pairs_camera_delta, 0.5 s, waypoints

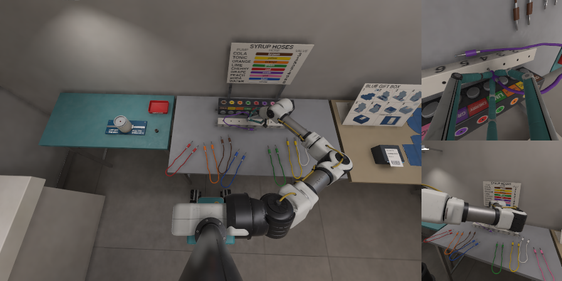R 260 -145 1203, -42 11 90, -68 -70 -23, 8, tips 0 -5 197, 11 7 198, -10 8 198. Base. Head 0 68. Camera 1144, 0 -38 -93

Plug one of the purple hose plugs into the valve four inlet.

position x=+2 y=+2 z=-2 rotation rx=-0.6 ry=+0.3 rz=-0.2 grip=+3 thumb thumb_x=+0 thumb_y=+4 thumb_z=-1 index index_x=-29 index_y=-10 index_z=-13 middle middle_x=+27 middle_y=-11 middle_z=-12 | base forward=+0 left=+0 turn_left=+0.0
